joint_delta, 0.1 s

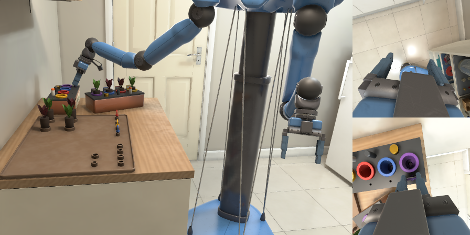R joints 91 45 60 15 -85 -35, 124 -890 104, 25 -34 -91, -81 -58 0, 26. L joints 10 -10 136 0 -104 0, 410 273 77, 37 7 -93, 17 -99 -1, 94. Torso joints 687. Base. Camera 1378 248 495, -87 -37 -33, -41 91 5

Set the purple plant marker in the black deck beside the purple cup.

R499500498500502500514 B500500500
